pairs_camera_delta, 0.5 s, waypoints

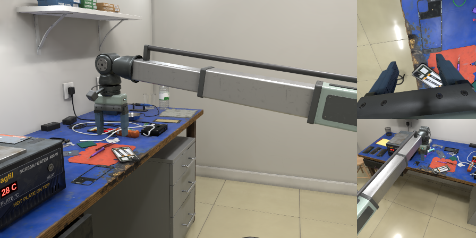R -216 40 1124, 1 97 23, -96 -6 27, 77. Camera 437, 0 -97 -23

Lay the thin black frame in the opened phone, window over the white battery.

position x=-64 y=+101 z=+0 rotation rx=+0.0 ry=+2.0 rz=+0.7
